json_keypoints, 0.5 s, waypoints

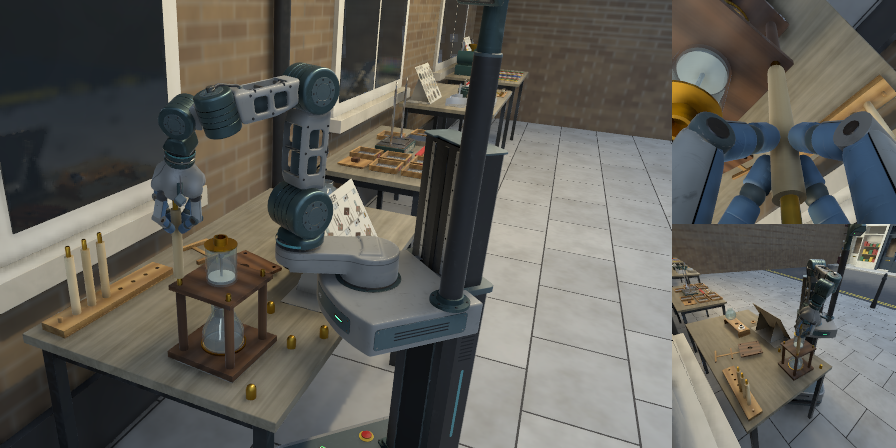R 476 -128 354, 4 -31 -95, 60 -75 27, 18, tips 0 -18 158, 18 0 157, 0 19 158, -18 0 157. Base. Camera 622 1020 835, -39 -84 -39, -92 40 6
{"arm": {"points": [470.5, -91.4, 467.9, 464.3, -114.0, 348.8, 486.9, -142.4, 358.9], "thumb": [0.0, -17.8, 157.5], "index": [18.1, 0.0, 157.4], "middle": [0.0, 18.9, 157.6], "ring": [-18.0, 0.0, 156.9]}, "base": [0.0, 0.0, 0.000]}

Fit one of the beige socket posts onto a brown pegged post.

{"arm": {"points": [471.5, -88.7, 460.9, 469.4, -117.7, 343.9, 483.2, -134.9, 350.2], "thumb": [0.0, -7.1, 152.3], "index": [2.1, 0.0, 149.4], "middle": [1.0, 2.9, 149.6], "ring": [-4.0, 0.0, 149.5]}, "base": [-0.1, 0.0, 0.000]}
